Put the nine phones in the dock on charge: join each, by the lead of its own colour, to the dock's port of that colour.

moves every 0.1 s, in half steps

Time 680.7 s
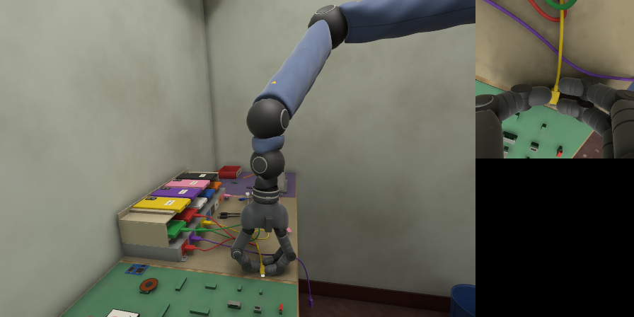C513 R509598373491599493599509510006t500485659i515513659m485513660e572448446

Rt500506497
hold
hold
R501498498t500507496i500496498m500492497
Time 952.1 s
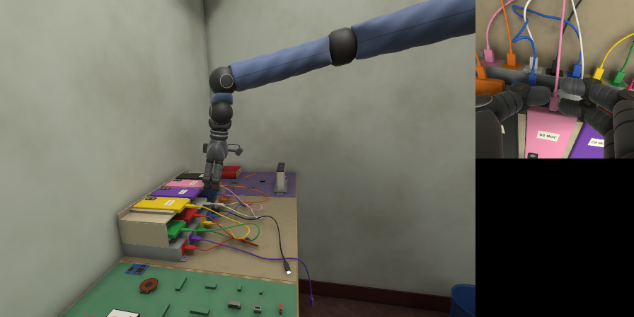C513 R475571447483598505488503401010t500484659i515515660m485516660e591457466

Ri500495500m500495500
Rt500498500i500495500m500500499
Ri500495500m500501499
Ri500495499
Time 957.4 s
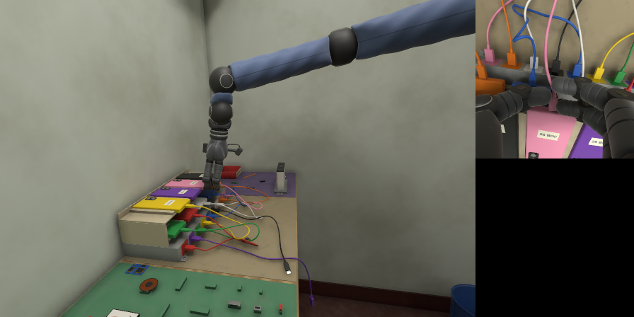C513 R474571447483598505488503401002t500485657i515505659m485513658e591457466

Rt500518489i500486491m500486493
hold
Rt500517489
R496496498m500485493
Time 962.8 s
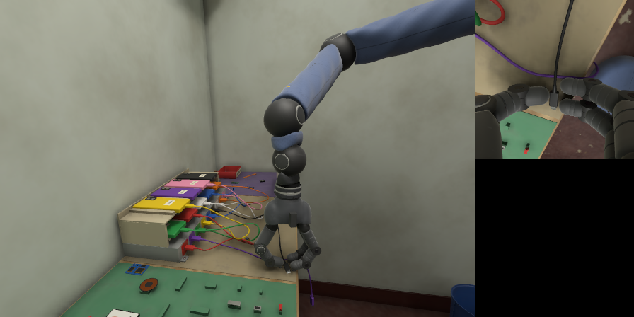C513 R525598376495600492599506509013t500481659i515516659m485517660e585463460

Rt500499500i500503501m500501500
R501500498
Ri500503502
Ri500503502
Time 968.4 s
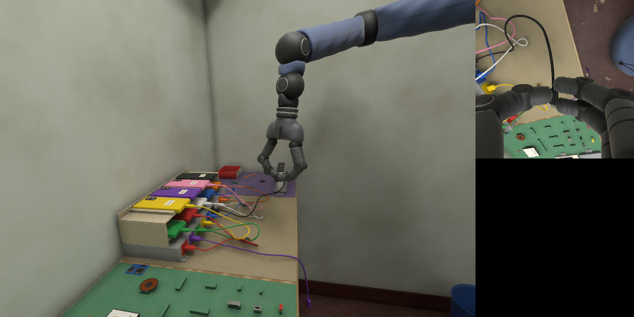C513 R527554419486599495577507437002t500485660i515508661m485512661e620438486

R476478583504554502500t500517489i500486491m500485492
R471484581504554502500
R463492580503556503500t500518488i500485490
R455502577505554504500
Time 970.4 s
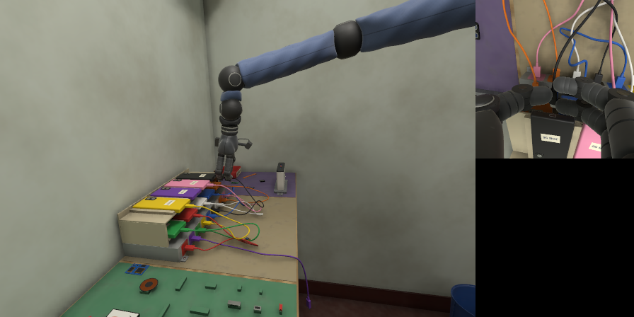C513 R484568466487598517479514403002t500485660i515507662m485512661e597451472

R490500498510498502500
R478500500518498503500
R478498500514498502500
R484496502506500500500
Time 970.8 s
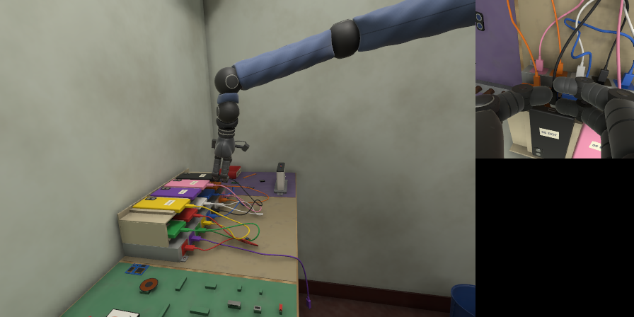C513 R481569467485596525480522404002t500485660i515507662m485512661e593450468

R488496502
R491498501
hold
hold
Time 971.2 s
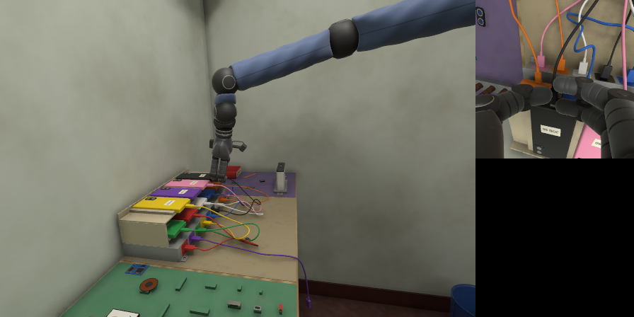C513 R479569468485596526480523405002t500485660i515507662m485512661e591451467

hold
R494498500
R491498501
hold
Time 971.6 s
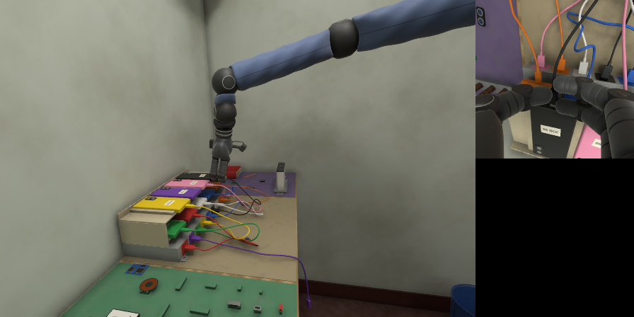C513 R479569468485596526480523405002t500485660i515507662m485512661e591451467

R489498500
hold
R489496500
hold
hold
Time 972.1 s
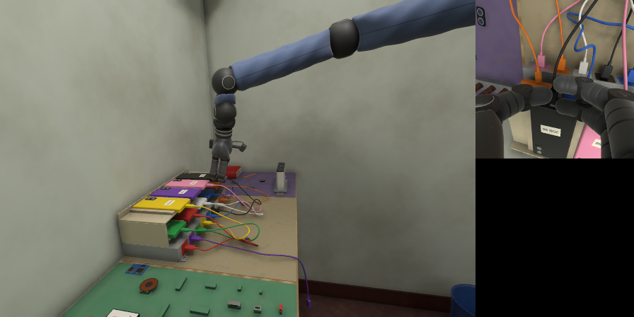C513 R479569468486596526480523405002t500485660i515507662m485512661e591451466

R494496498502500501500
R499496497504500500500
R499496497509500499500
R497496497512500498500
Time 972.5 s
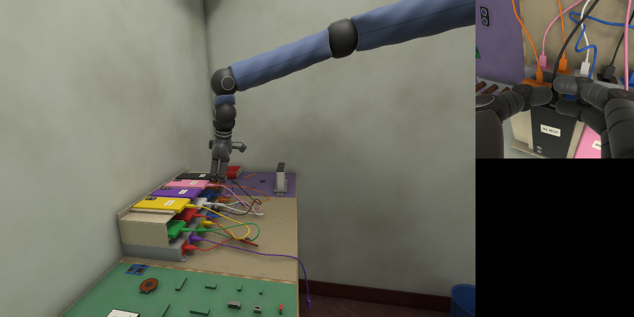C513 R479569468486594530480527406002t500485660i515507662m485512661e590451466

R495496496512500498500
R493496497510500498500
hold
hold
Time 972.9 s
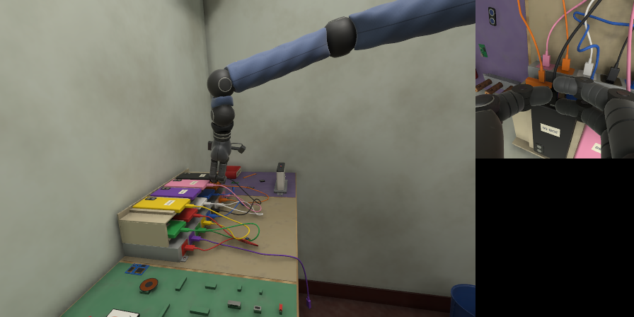C513 R478569468488593535481533407002t500485660i515507662m485512661e587450463

hold
hold
R494496500499500502500
R492496499497500501500
R492496499
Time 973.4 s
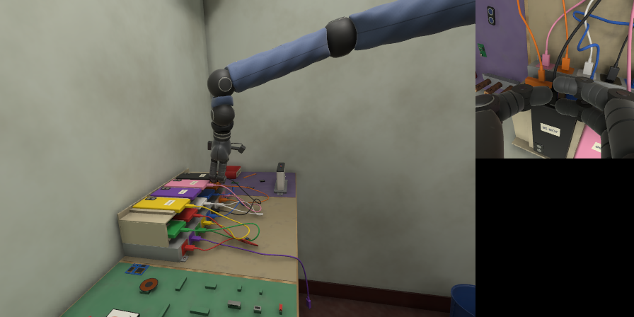C513 R478569468487593534481531407002t500485660i515507662m485512661e587450463

hold
hold
R496496498
R501496498m500482490
R502496496t500515489i500489491m500488493
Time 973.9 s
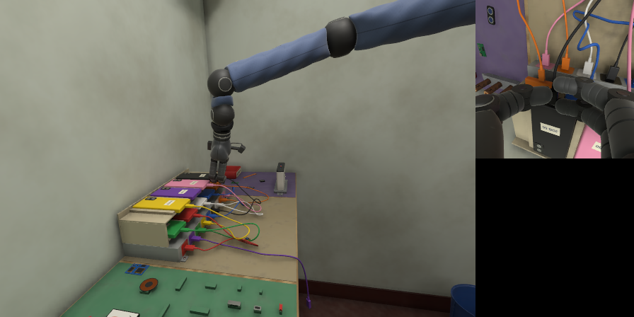C513 R478569468487593534481531407002t500485660i515507662m485512661e587450463

Rt500503495i500502496m500499497
Rt500495498i500511498m500507499
Rt500493499i500513499m500508500
Rt500493501i500511501m500508501
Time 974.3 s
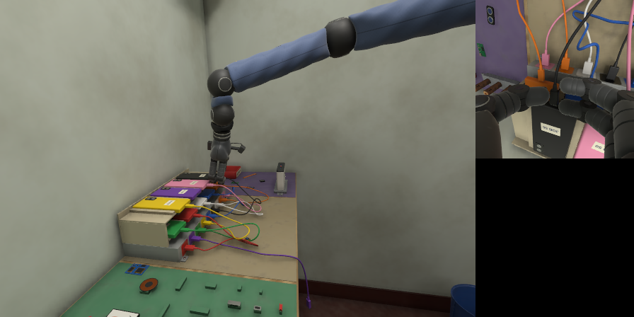C513 R478569468487593534481531407015t500480658i515517660m485518660e587450463

Rt500497501i500505501m500506501
Ri500501500
hold
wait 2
R503498499491498501500t500499500m500501500
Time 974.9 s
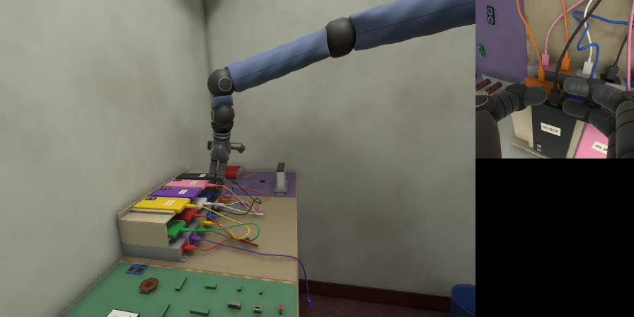C513 R478569468487593534481531407020t500479659i515520660m485522660e587450463

R503500499484496502500
R504500502482494501500
R504502500482494501500m500499500
R504502500482494501500m500498500
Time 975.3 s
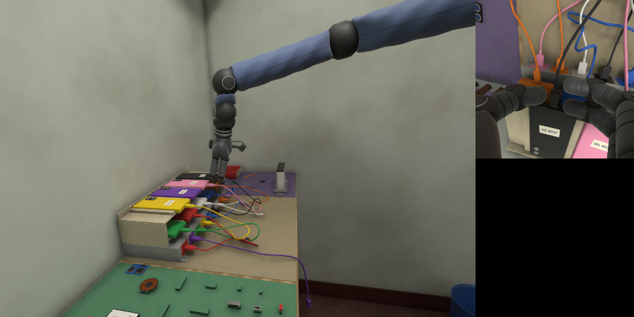C513 R478570468485597521484519403021t500478659i515520660m485522660e592452468

R503502499480494500500
R503500499480494500500
R503500499482494501500
R503498499
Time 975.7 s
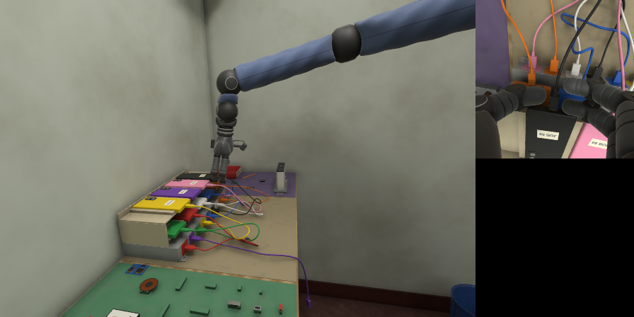C513 R479571468484598507488505401020t500478659i515520660m485521660e596454471

hold
hold
Rt500504500i500496500m500496500
Rt500505500i500495500m500495500
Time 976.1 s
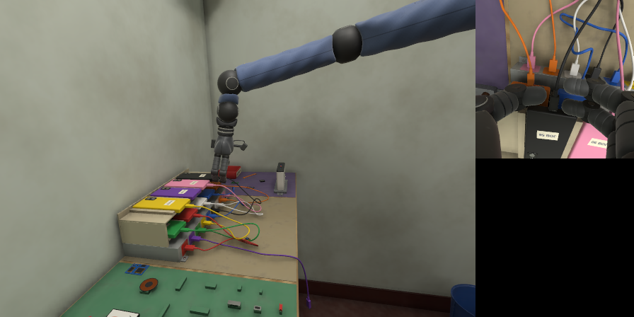C513 R479571468483598506489504401019t500479659i515519660m485520660e597454471

Rt500505500i500495500m500495500
Rt500504500i500495500m500495500
Rt500503500i500495500m500495500
Rt500503500i500495500m500500499
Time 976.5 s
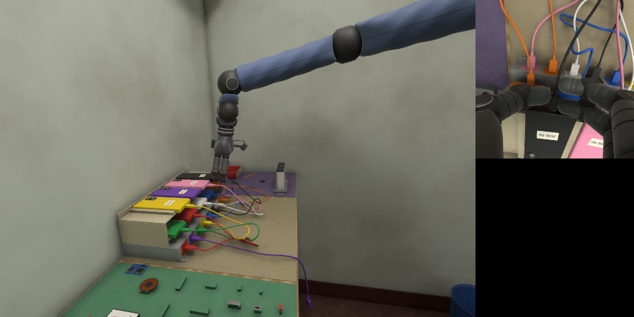C513 R479571468483598506489504401008t500484659i515513660m485515661e597454471

Rt500498500i500495500m500501500
Rt500498499i500494499
Ri500494499
Ri500494499
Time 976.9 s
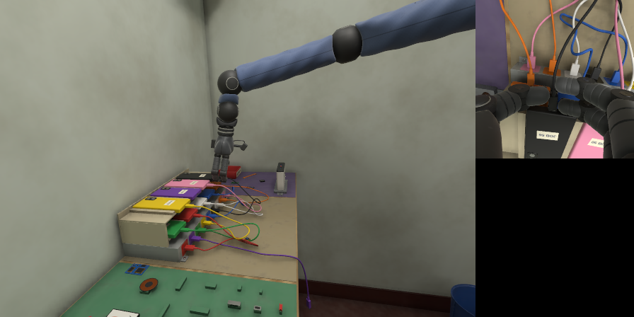C513 R479571468483598506489504401008t500481659i515509661m485515660e597454471

Ri500494500
Rt500505498i500497498m500497498
Rt500513493i500492494m500491495
Rt500520489i500487490m500485492
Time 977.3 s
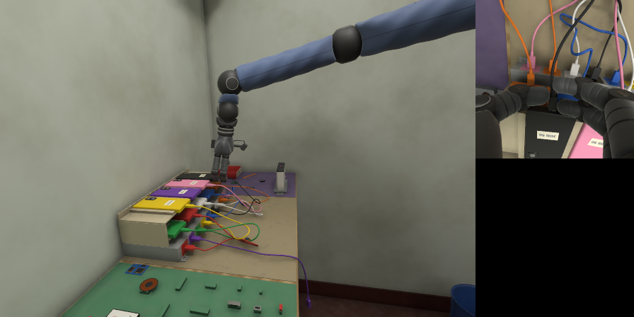C513 R479571468483598506489504401004t500483658i515506660m485513659e597454471

Rt500520488i500485490m500485492
hold
hold
R496496498500500500500i500485491
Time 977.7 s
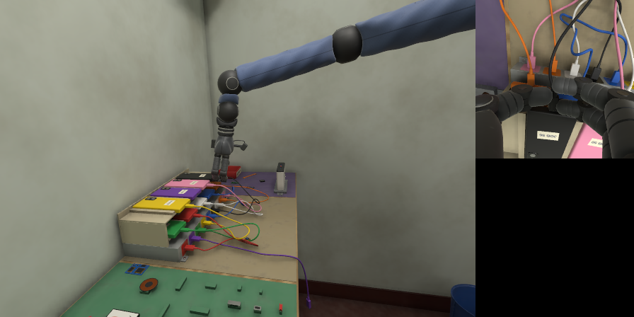C513 R479571468483598506489504401001t500486658i515506659m485513659e597454471

R492496499
R487496499e481500483
R485494500
R485494500
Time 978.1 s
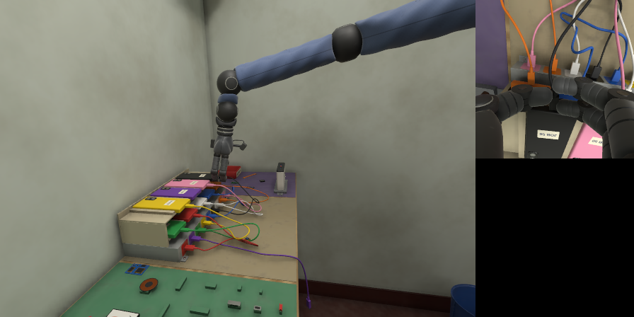C513 R478571468484598505489504401002t500486658i515506659m485513659e596454470

hold
hold
R494496500
R499494497t500517489
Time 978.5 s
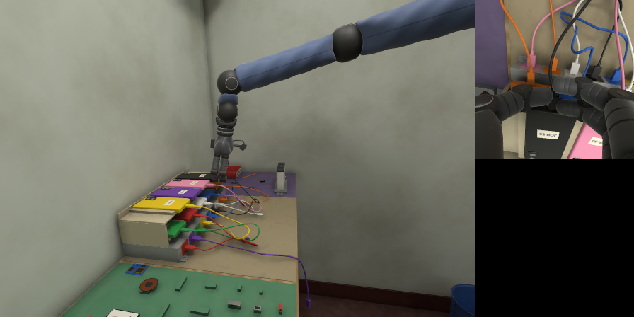C513 R478571468483598506489504401001t500486657i515506659m485513659e596454470

R499494497t500512492i500492494m500490495
Rt500502498i500504499m500499499
Rt500494501i500513501m500506501
Rt500493501i500513501m500507501
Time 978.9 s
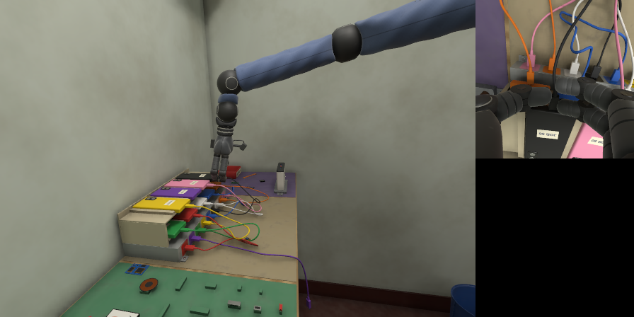C513 R478571468483598505489504401007t500484658i515511659m485515659e596454471

Rt500494501i500511501m500507501
R503498499t500497501i500505501m500503501
Rt500500501i500501500
Rt500501500i500499500
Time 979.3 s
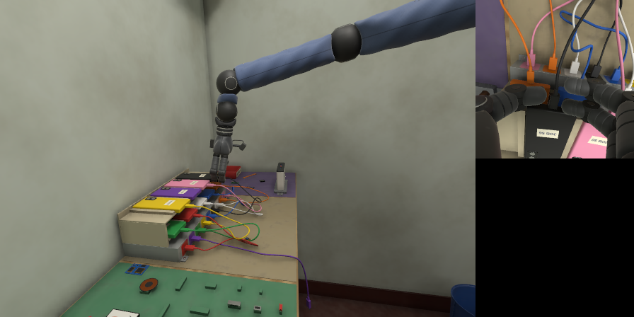C513 R478571468483598506489504401020t500478659i515521660m485520660e596453471

hold
Rm500499500
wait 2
R513480495t500498500i500502500m500502500
R528464490499500502500
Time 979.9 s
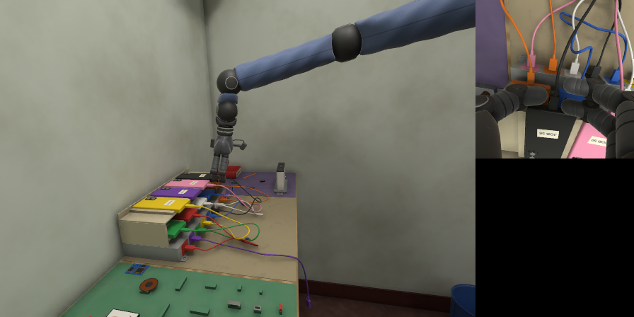C513 R479570468484598506489504401019t500479659i515520660m485520660e597453472

R544452482498500504500i500501500
R557452472498500506500
R564462455497498512500
R567478439498496516500e579500550
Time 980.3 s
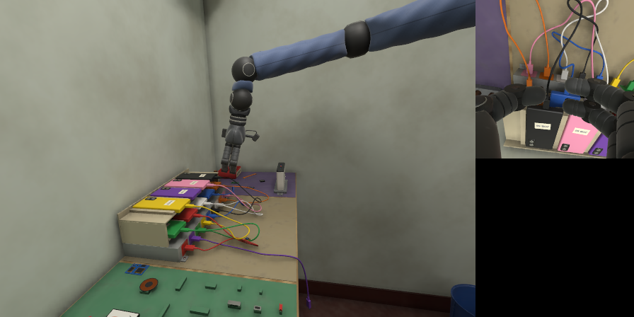C513 R490560462477597505489503401022t500477659i515522660m485522660e612449482

R567490426499496519500
R565498417500496522500
R563502416500496522500
R566506413497496523500e568528528
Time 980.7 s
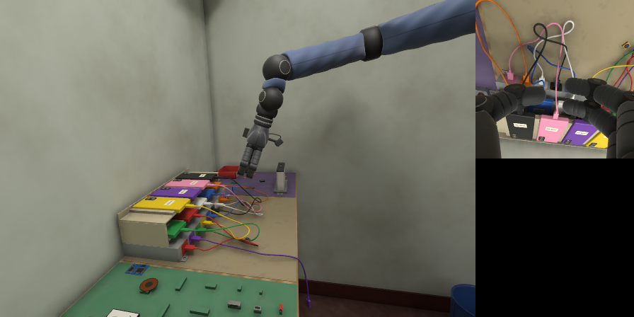C513 R504560445462592505491502400022t500477659i515521660m485522660e628452490

R566506415497494523500e567528526
R566508415499494523500e564536522
R565514417498496525500e564544518
R564520418498496525500e563552515
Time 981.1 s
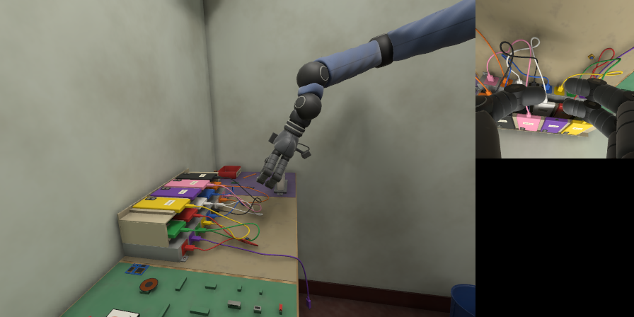C513 R518562426446584504494501400022t500477659i515521660m485522660e641459495

R561526421499496523500e560558512
R557532426499496523500e562566508
R553536429499496523500e566572503
R552540433499496523500e569580501
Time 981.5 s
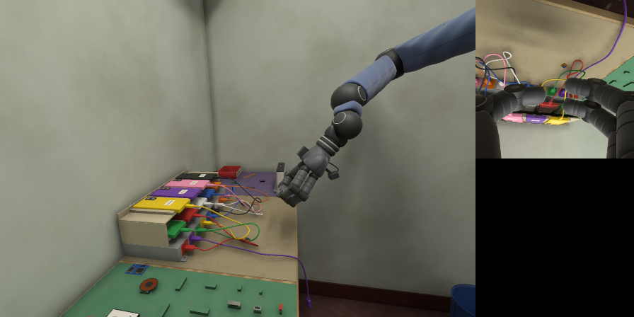C513 R530569410433574503497501400022t500477659i515521660m485522660e652472496

R545536443498496521500e564578496
R542536450499496519500e559576494
R537534453499496519500e551576487
R534536454500498520500e543582479
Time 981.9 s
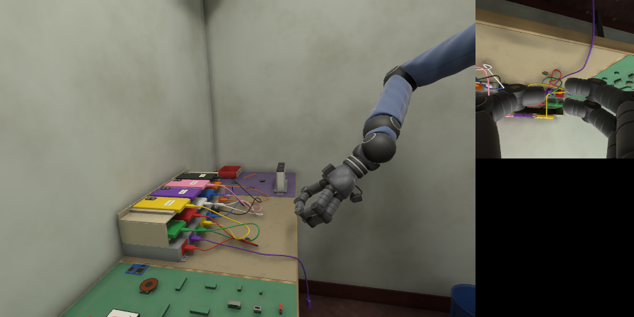C513 R539577398424564501499500400022t500477659i515521660m485522660e662488494

R534540455500498520500e535586473
R530546458500498522500e529592467
R529560460499498523500e526602459
R528570464501498524500e524600454
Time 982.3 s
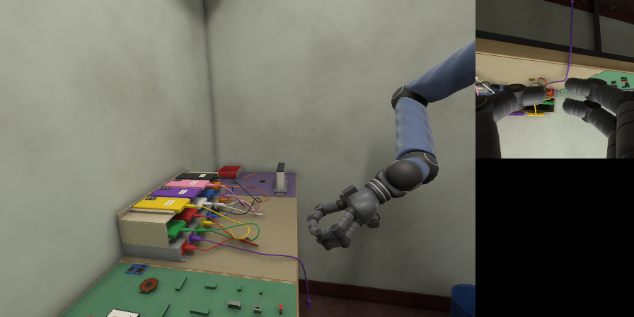C513 R546587389416554499501499400022t500477659i515521660m485522660e667508486

R521574470502498522500e517588455
R514576478500498520500e511574457
R507578483501500518500e506564459
R503576488502500516500e501554461
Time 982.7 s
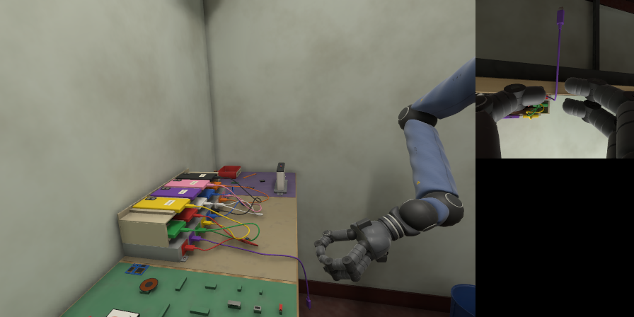C513 R549604384409542498502500400022t500477659i515521660m485522660e669524477

R501568492501500513500e499544467
R500550494500500511500e499534476
R501522498
R502504496
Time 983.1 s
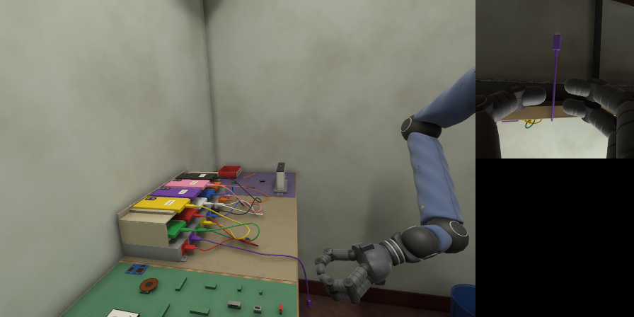C513 R549615383406534498502500400022t500477659i515521660m485522660e668532471

hold
hold
R488504497501500503500t500501500m500499500
R475510498500500506500t500503499i500498499m500498499
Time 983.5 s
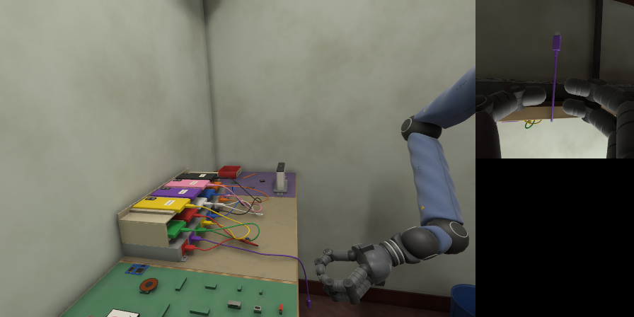C513 R548615383406534498502500400022t500477659i515521660m485522660e668533471

R471512497499500508500t500504500i500496500m500496500
R473512497499500508500t500502499i500498499m500498499
R473512497501500509500t500504498i500497498m500497498
R477512499501500507500t500499500i500499500m500499500
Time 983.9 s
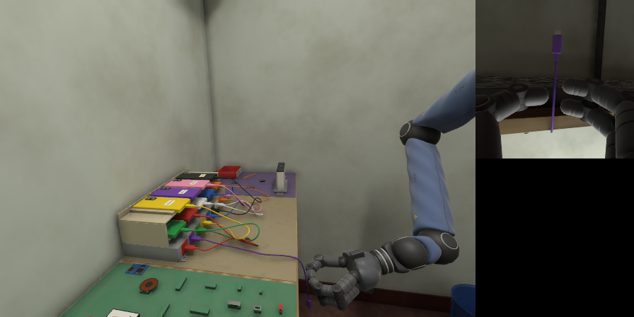C513 R541618383404528498503500400015t500481657i515518659m485518659e664537467

R486506496t500501500i500498500m500498500
Rt500499501i500500501m500500501
R501498498t500502500i500499500m500499500
Rt500502501i500498501m500497501
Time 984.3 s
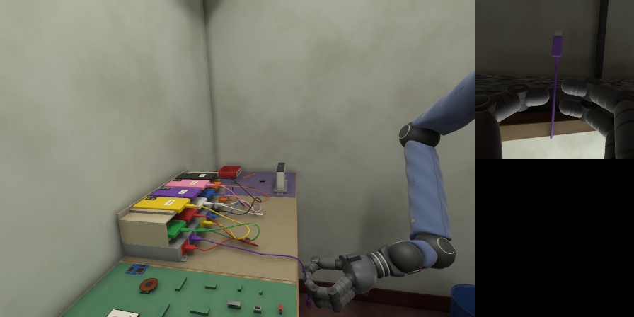C513 R539619383404526497503500400013t500482658i515517659m485517660e663538466

Rt500504501i500496501m500496501
Rt500504500i500496500m500495500
Rt500504500i500495500m500495500
Rt500504500i500495500m500495500
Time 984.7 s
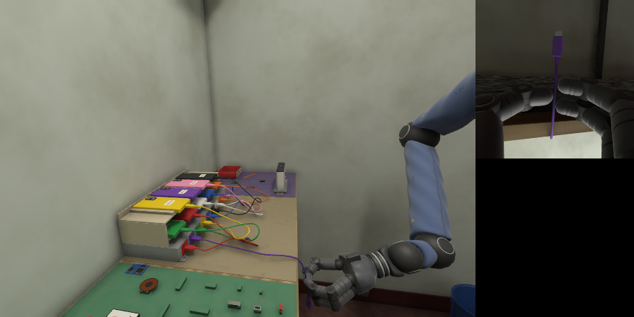C513 R539619383404526497503500400003t500486658i515512660m485512660e663538466

Ri500495500m500495500
R501496498t500504500i500495500m500495500
R501482498501500498500t500504500i500495500m500494500e495486511
R501468498500500494500t500505500i500495500m500494500
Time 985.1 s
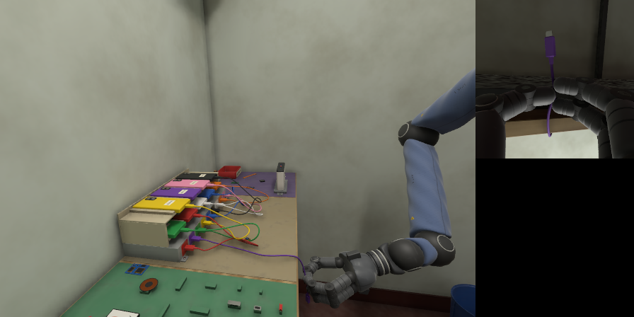C513 R539617383404528498503500400000t500489659i515507661m485507662e663537467

R501464498500500494500t500505500i500495500m500495499
R501466498500500494500t500503498i500497499m500496498
R501478498t500506496i500495497m500494496
Rt500509493i500492495m500491494
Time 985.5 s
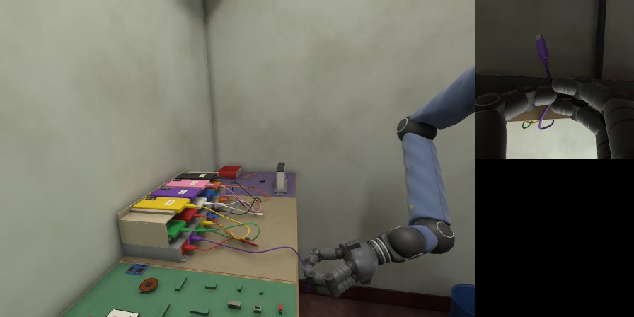C513 R540612383405531498502500400000t500491660i515506661m485506661e664532470

Rt500509494
hold
hold
hold
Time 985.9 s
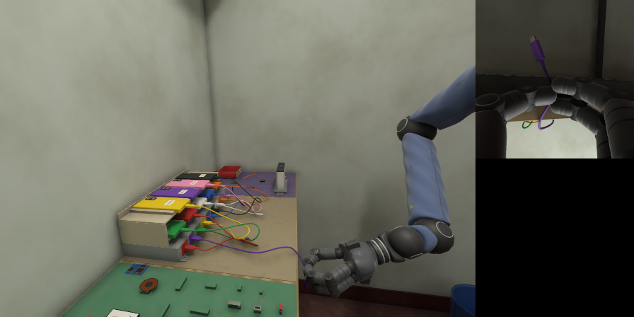C513 R539612383405531498503500400000t500491660i515505661m485505661e663532470

hold
R502472496500500494500
R503444497500500489500e500458532
R505426498502498486500e498444540
